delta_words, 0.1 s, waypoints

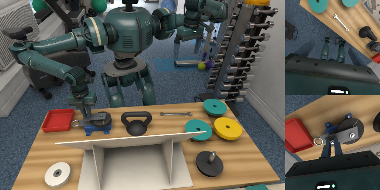R -254 566 551, 1 100 0, 100 -1 -3, 12. L 201 343 721, 0 100 0, -87 0 -49, 110. Base. Camera 655, 0 63 77, 100 0 0

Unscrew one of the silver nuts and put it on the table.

R left 1 down 1 near 1 tipnear 1 ccw 27 close 12 L near 1 B500500500
